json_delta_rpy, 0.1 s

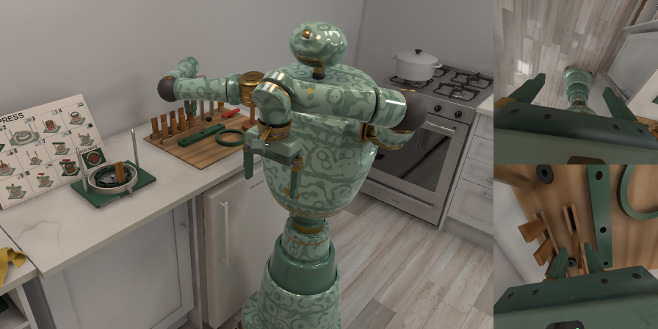R -76 -679 109, 0 0 -100, 8 100 0, 32. L 504 144 379, 0 0 -100, 0 -100 0, 110. Base. Camera 1154 562 894, -68 -51 -52, -61 79 2

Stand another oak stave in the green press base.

{"right": {"position": {"x": 0.1, "y": -0.2, "z": -1.1}}}
